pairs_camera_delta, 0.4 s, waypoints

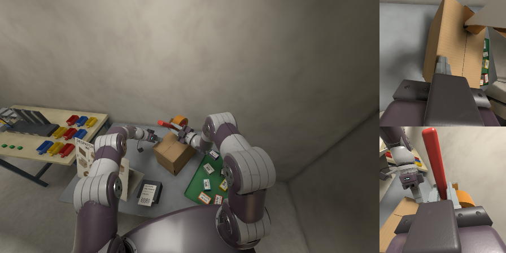R -101 1 804, -79 -45 42, 47 -88 -5, 22. L -196 88 940, 59 26 77, 75 18 -64, 0. Base. Camera 956, 0 -69 -73

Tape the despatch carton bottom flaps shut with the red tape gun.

R: position x=-73 y=+85 z=-56 rotation rx=+3.3 ry=+2.3 rz=-3.2 grip=-10 | L: position x=+2 y=+3 z=+4 rotation rx=-0.1 ry=-0.1 rz=+0.0 grip=+1 | base forward=+0 left=+0 turn_left=+0.0
